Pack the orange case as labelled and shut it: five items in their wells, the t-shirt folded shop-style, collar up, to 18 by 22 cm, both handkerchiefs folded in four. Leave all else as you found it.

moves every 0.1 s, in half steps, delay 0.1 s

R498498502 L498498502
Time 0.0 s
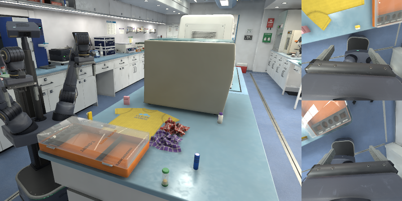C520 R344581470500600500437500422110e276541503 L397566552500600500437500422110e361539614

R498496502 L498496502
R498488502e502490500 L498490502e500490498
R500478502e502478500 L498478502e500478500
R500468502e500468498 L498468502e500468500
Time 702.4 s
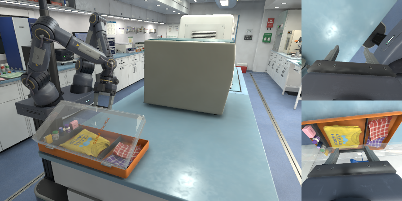C520 R439593480484591461593500463080e386496477 L426603572497600492401496487079e405479615

R506534524488502505500
R506536524488500505500
R506536524488500505500e548534525
R505536522488500505500e546536525
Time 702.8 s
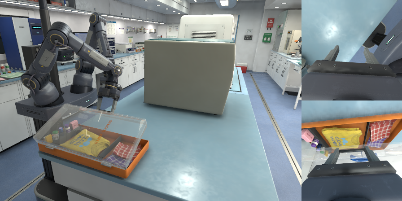C520 R440600484480585451593500463080e397502484 L426603573497600492401496487079e405479615

R505538522488500505500
R505538520486502505500
R503538520488500505500
R503538518488500505500
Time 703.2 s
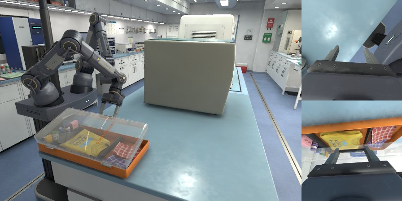C520 R441609487476576440593500463080e407510491 L426603572497600492401496487079e405479615

R503538518488500505500
R501534516490502505500
R501526514492502503500
R499518512496502502500
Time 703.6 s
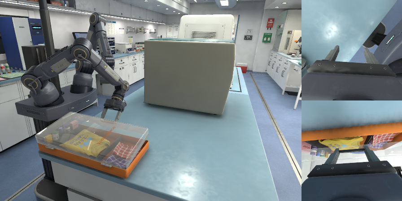C520 R442616489473568432593500463080e414519499 L426603572497600492401496487079e405479615

R499512512
R499506510502502500500
hold
hold
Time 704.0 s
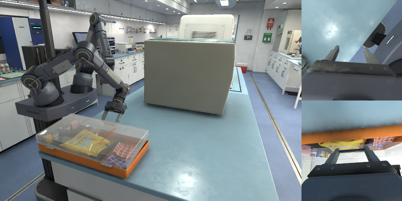C520 R442618489472566430593500463080e415521500 L426603572497600492401496487079e405479615

R497502508502500498500
R499506508502500500500
R499508508500500500500
R500508506500500500500
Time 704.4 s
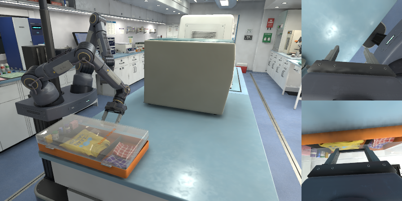C520 R442620489472564429593500463080e416523502 L426603573497600492401496487079e405479615

R500508506500500500500
R500508506500500500500
R498506506
R498504506502500500500
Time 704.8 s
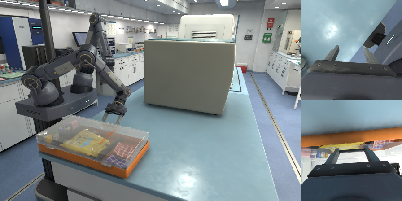C520 R442621490471562427593500463080e417525503 L426603573497600492401496487079e405479615

R498502506
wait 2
R498500506
hold
R498502506
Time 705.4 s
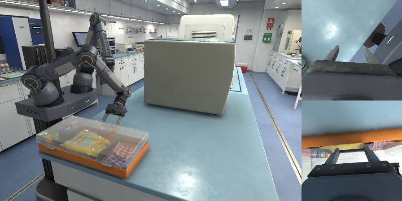C520 R442622490471562427593500463080e418526504 L426603573497600492401496487079e405479615

R498502506502502500500
R498502506
R498500506
R498500506
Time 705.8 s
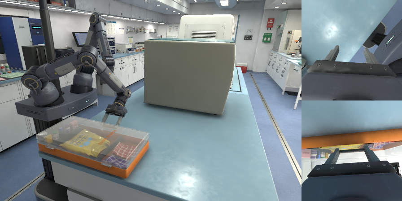C520 R442623490471561426593500463080e418527504 L426603573497600492401496487079e405479615

R498502506
R498502506502502500500
hold
R498500506
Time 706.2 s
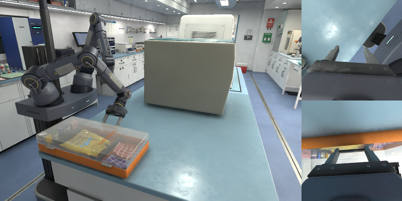C520 R442623490471560426593500463080e418527505 L426603573497600492401496487079e405479615

hold
R498502506
R498502506502502500500
R498498500500500500500
R498498504
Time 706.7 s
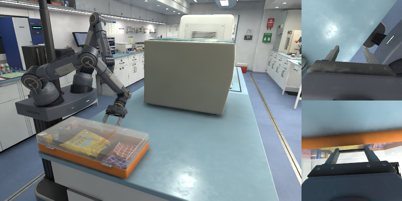C520 R442624490470560426593500463080e419528505 L426603573497600492401496487079e405479615

hold
hold
hold
hold
R498500506502500500500
hold
hold
R498502504
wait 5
R498500504502502500508
R498498504502502500526
hold
hold
hold
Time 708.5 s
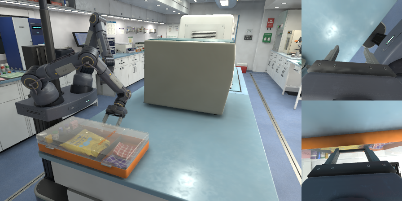C520 R443623490470561426593500463100e419528505 L426603573497600492401496487079e405479615

R496498500
hold
hold
hold
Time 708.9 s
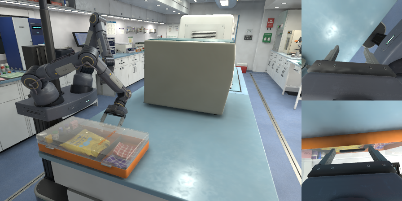C520 R442623490470561427593500462106e418528505 L426603573497600492401496487079e405479615

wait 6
R496500498
hold
hold
hold
R503492510
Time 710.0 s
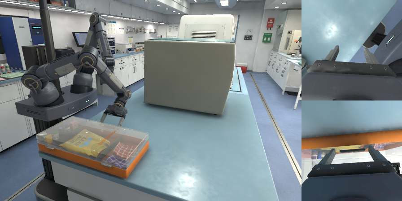C520 R442624490470561427593500462106e418528505 L426603573497600492401496487079e405479615

R509484523500498498500
R514472533
R515460539502500498500
R511452539511502493500
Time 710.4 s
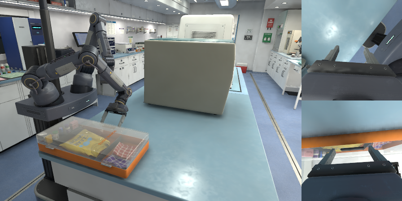C520 R445619495471561427593500463106e418525508 L426603573497600492401496487079e405479615

R506450534519502487504
R500448528523502487500
R498446526525504488500
R497446522525506486500
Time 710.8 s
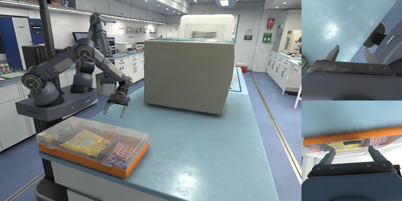C520 R446608503475573436592497461106e411514503 L426603573497600492401496487079e405479615

R497442520525508486500
R497444520523510485500
R497444518523510485500
R495448514521510485500
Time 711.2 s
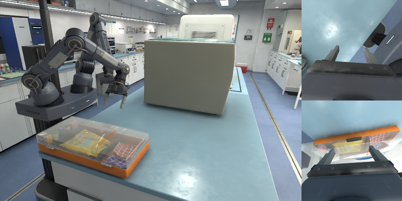C520 R446596507481586452589495455110e402503496 L426603573497600492401496487079e405479615

R493456512517508487500
R495466508513506491500
R496476504510504495500e483490479
R498488502
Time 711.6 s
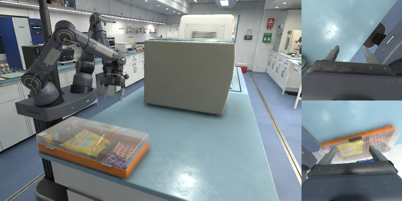C520 R445588510486592464586493450110e395497491 L426603573497600492401496487079e405479614

hold
hold
hold
hold
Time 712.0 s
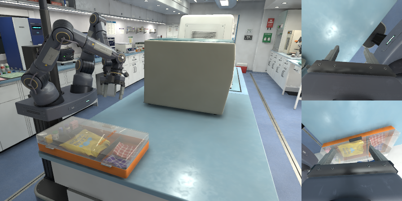C520 R445587510487593465586493449110e395497490 L426603573497600492401496487079e405479614

hold
hold
hold
hold
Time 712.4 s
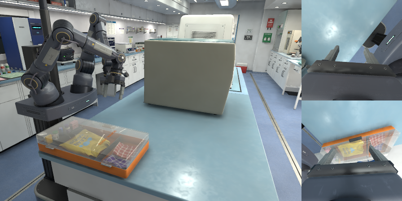C520 R445587510486593465586493449110e395497491 L426603573497600492401496487079e405479614

hold
hold
hold
hold
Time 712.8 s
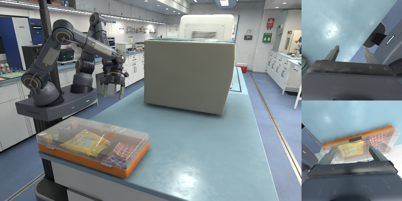C520 R445587510486593465586493449110e395497491 L426603573497600492401496487079e405479614

done
